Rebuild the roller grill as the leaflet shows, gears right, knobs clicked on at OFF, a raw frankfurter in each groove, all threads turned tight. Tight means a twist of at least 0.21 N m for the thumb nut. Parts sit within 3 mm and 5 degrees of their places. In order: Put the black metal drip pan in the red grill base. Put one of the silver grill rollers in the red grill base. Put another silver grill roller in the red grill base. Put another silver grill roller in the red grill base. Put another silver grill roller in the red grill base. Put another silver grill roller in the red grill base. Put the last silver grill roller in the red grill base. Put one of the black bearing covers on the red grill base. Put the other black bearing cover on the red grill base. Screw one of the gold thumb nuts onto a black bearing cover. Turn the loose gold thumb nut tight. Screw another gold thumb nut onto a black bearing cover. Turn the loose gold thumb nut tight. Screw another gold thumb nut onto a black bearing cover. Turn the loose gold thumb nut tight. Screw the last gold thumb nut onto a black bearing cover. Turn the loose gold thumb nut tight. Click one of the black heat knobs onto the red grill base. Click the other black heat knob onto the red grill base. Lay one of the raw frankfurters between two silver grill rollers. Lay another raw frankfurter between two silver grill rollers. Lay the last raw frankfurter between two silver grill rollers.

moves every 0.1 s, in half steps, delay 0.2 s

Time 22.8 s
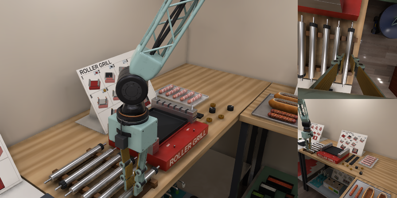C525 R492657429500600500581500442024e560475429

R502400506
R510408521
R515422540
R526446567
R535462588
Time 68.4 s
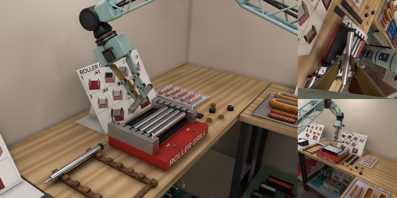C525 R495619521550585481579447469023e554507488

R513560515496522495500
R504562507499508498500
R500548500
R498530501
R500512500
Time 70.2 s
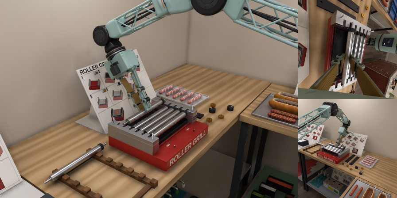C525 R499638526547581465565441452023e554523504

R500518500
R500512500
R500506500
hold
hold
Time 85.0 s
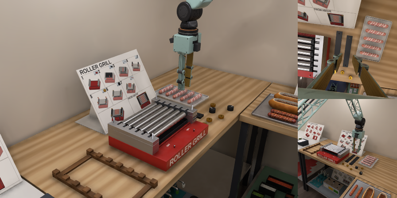C525 R547632580500600499558501581045e606466519

R499538498
R499518498
R500506500
hold
hold
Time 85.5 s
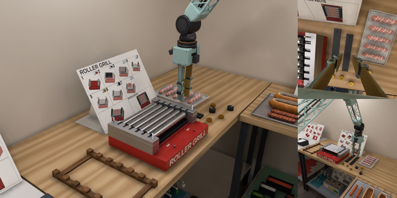C525 R547645580500600500559500581045e602474523

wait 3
R500512500
R500526500
R498546501
R497558500
R499562498
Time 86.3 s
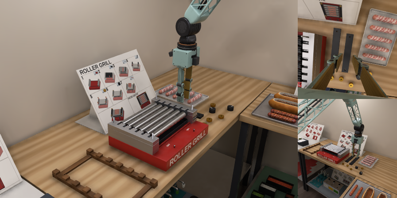C525 R547649580500600500559500581045e601475524

R500554500
R500536500
R500524500
R500512500
hold
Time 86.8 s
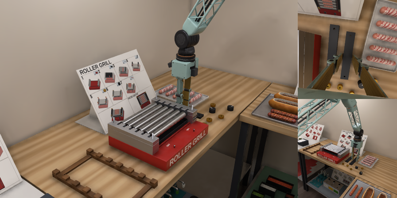C525 R547661580501600500559500581045e596484528

hold
R500498500500500500460
R500500500500500500460
R500500500500500500460
R500500500500500500460
R500500500500500500490
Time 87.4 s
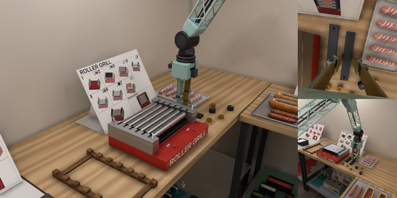C525 R546663580500600500559500581044e596485528

R500500500500500500490
R500500500500500500490
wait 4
R500490500
R500474500
R500450500
R500428500
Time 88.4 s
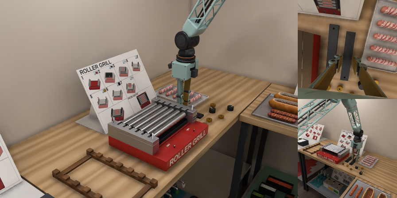C525 R546662580500600500559500581037e596484528

R500408500
R499396498
R496396493
R490404485
R477424467
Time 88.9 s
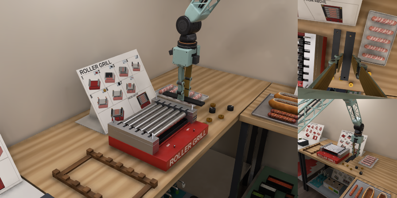C525 R546646580500600501559500581037e602472522

R465446446
R451470421
R438484403
R432494392
R432498392
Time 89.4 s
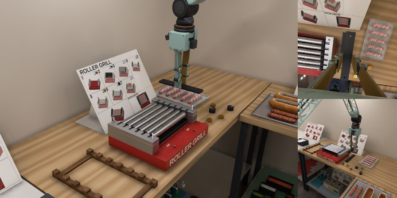C525 R541626572500600501559500581037e604461510

R432498392
R431496391
R432496390497502503500
R434496391
R432498392
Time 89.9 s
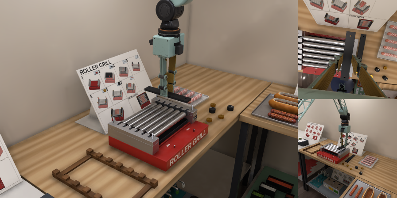C525 R522624541501600501559498581037e593459493

R432498392
R431498391
R431496391
R435500395
R438506403
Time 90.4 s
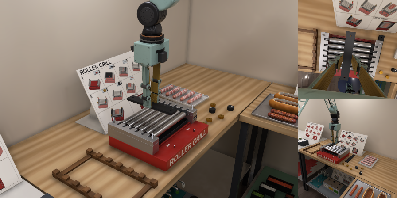C525 R506624516501600501559499580037e584460477

R450514422
R464518442
R479518466
R491516487
R499512498
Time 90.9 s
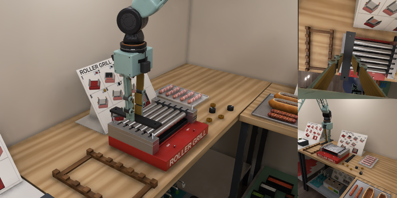C525 R490625492501600501559498580037e575464464

hold
R500498500
hold
hold
hold
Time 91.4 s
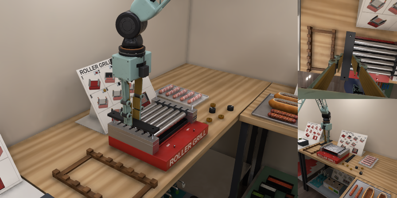C525 R489628489500600500559500580037e574465464

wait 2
R501500502
R501502502
R500506500
R500508500
R500510500
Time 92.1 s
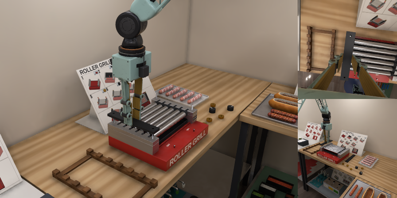C525 R489629489500600500559500580037e573465464

R500510500
R500510500
R500510500
R500510500
R498510501
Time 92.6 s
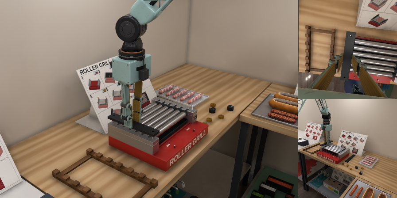C525 R489631489500600500559500580037e572467464

R500510500
R500510500
R500512500
R500510500
R500510500
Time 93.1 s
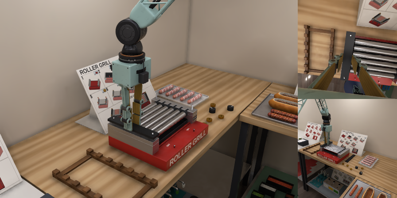C525 R488634489500600500559500580037e571468465

R500510500
R500510500
R500506500
R500500500
hold
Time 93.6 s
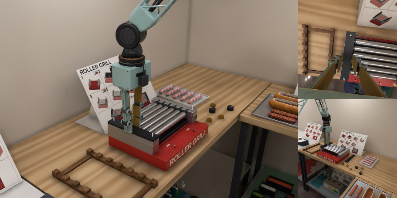C525 R489637489500600500559500580037e570470465

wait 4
R500500500500500500510
R500500500500500500508
hold
hold
hold
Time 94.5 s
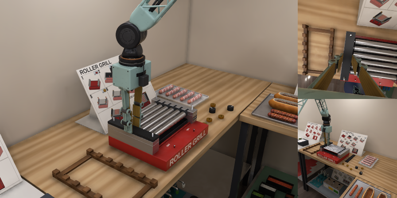C525 R488637489500600500559500580041e570470465

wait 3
R500490500
R500476500
R504456505
R509446513
R519444531
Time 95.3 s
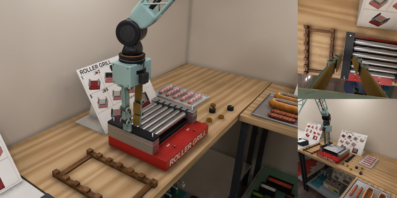C525 R488634489500600500559500580045e571468465

R528450552
R542470577
R552486598
R558498608
R561500608
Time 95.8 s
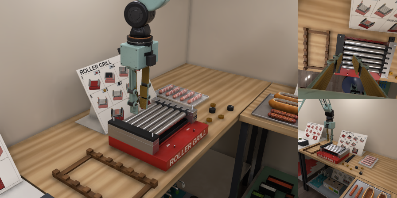C525 R496622502499600500559500580045e580461469

R562500610502498499500
R561500611
R561500611
R561500611
R561500611
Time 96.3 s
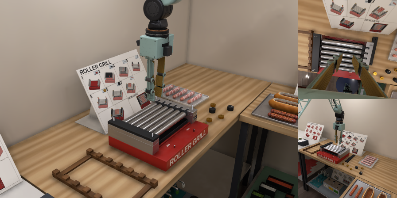C525 R512622530499600499559501581045e589459486

R559500610503498497500
R557504607
R553512599
R543528579
R531542558
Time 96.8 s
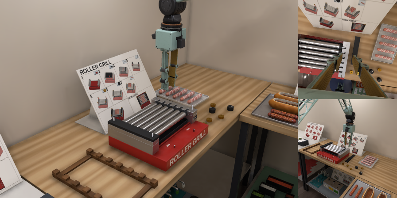C525 R527622558499600499558501582045e597461502

R517562533
R509576513
R503578503
R499566498
R499546498
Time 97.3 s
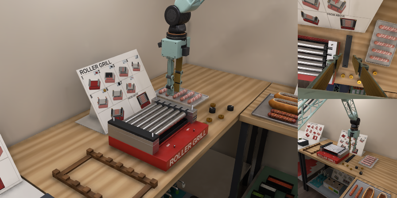C525 R533634569500600499558501582045e597469513

R499528498
R500512500
hold
hold
hold
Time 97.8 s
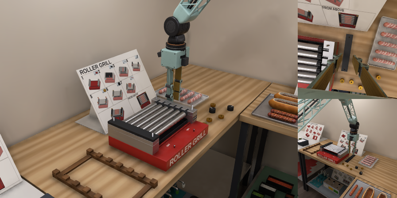C525 R533645569500600500558500582045e594475516

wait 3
R500512500
R500526500
R500548500
R500560500500502500500
R499562498
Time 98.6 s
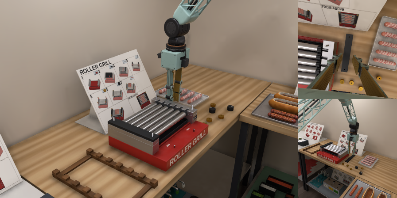C525 R533648569500600500558500582045e593476516

R499552498
R500536500
R501524502
R500512500
hold
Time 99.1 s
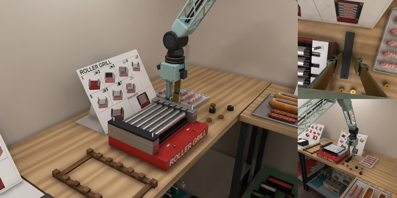C525 R533661569501600500559500581045e588485520

R500500500
R500500500500500500460
R500500500500500500460
R500500500500500500460
R500500500500500500462
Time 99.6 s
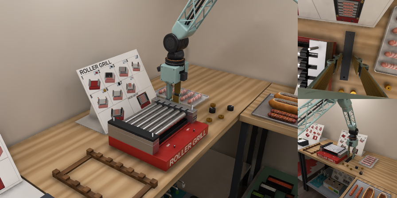C525 R533663569500600500559500581045e588486521

R500500500
hold
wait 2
R500488500
R500474500
R500450500
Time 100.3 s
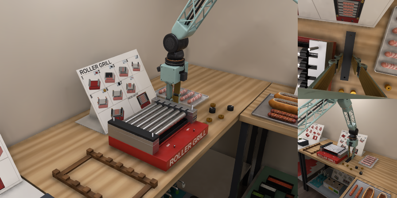C525 R533663569500600500559500581037e588486521

R500432500
R500410500
R500398500
R502392499
R500396494
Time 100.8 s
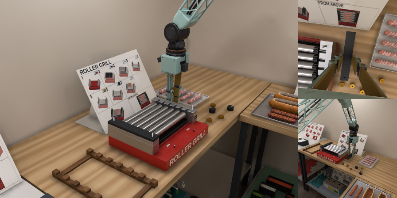C525 R533652569500600500559500581037e592477517

R499412477
R496434456
R496464430499502498500
R496490415
R495512420
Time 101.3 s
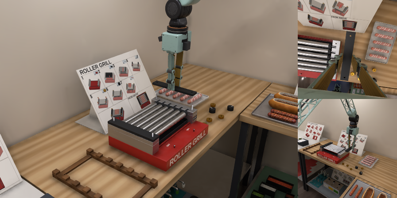C525 R533625565500600500559500581037e600462507

R497520437
R499522462
R500520482
hold
R500502500498502501500
